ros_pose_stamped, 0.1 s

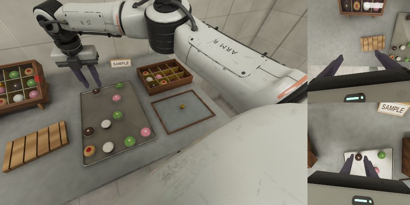R 623 -49 57, 13 -6 -99, -41 -91 0, 40. L 484 290 202, 0 0 -100, 0 -100 0, 128. Head -33 49. Camera 135 -43 410, 55 -36 -76, -55 -84 0
right_pose: {position: {x: 0.6227, y: -0.0485, z: 0.0572}, orientation: {x: 0.975, y: -0.212, z: 0.068, w: 0.014}}
right_gripper: {position: 0.0400}
left_pose: {position: {x: 0.4838, y: 0.2896, z: 0.2018}, orientation: {x: 1.000, y: 0.000, z: 0.000, w: 0.000}}
left_gripper: {position: 0.1280}
head: {pan: -0.583, tilt: 0.858}

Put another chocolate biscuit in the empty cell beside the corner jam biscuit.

right_pose: {position: {x: 0.6227, y: -0.0485, z: 0.0392}, orientation: {x: 0.975, y: -0.211, z: 0.067, w: 0.014}}
right_gripper: {position: 0.0370}
left_pose: {position: {x: 0.4838, y: 0.2898, z: 0.2019}, orientation: {x: 1.000, y: -0.001, z: 0.000, w: 0.000}}
